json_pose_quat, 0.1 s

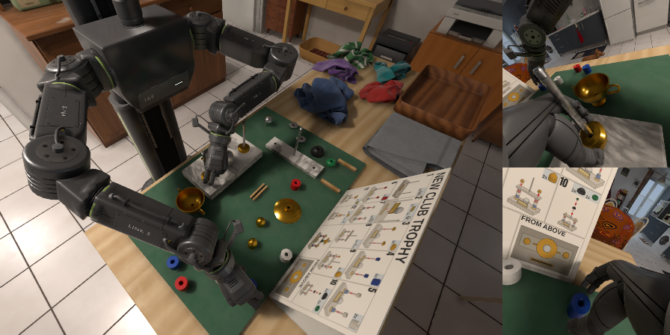R 713 -224 42, 7 28 -96, 97 -25 0, 46, tips 12 10 105, 20 68 106, 5 67 105, -8 34 55, -18 33 50. L 405 -83 57, -19 -19 -96, -71 71 0, 36, tips 12 -13 105, 20 -62 106, 5 -61 104, -9 -36 47, -18 -35 42. Base. Camera 777 -321 657, -39 47 -79, 74 67 3
{"right": {"position": [0.713, -0.224, 0.042], "rotation": [0.090, -0.783, -0.605, -0.116], "gripper": 0.046, "thumb": [0.012, 0.010, 0.105], "index": [0.020, 0.068, 0.106], "middle": [0.005, 0.067, 0.105], "ring": [-0.008, 0.034, 0.055], "little": [-0.018, 0.033, 0.050]}, "left": {"position": [0.405, -0.083, 0.057], "rotation": [0.125, 0.378, -0.916, 0.053], "gripper": 0.036, "thumb": [0.012, -0.013, 0.105], "index": [0.020, -0.062, 0.106], "middle": [0.005, -0.061, 0.104], "ring": [-0.009, -0.036, 0.047], "little": [-0.018, -0.035, 0.042]}, "base": [0.000, 0.000, 0.000]}

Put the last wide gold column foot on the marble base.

{"right": {"position": [0.713, -0.224, 0.030], "gripper": 0.038, "thumb": [0.012, 0.013, 0.105], "index": [0.020, 0.063, 0.106], "middle": [0.005, 0.062, 0.105], "ring": [-0.008, 0.034, 0.056], "little": [-0.018, 0.033, 0.049]}, "left": {"position": [0.405, -0.083, 0.056], "rotation": [0.126, 0.379, -0.915, 0.052], "gripper": 0.040, "thumb": [0.012, -0.011, 0.105], "index": [0.020, -0.065, 0.106], "middle": [0.005, -0.064, 0.105], "ring": [-0.009, -0.035, 0.047], "little": [-0.018, -0.034, 0.043]}}
